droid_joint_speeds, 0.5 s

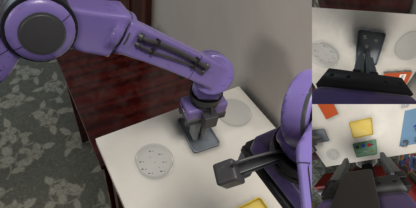R joints 125 14 63 73 95 103 -163, 548 -48 233, 0 0 -100, 0 -100 0, 94. L joints 120 1 8 67 7 -63 -72, 620 211 30, 0 0 -100, 99 -13 0, 7. Torso joints 661. Camera 317 -136 664, 30 57 -76, 90 -44 3

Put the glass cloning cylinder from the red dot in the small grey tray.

[0.00, 0.00, 0.00, -0.01, 0.00, 0.00, 0.00, 0.00, -0.04, 0.00, 0.00, -0.02, -0.01, 0.03, -0.01, 0.94, 0.000]
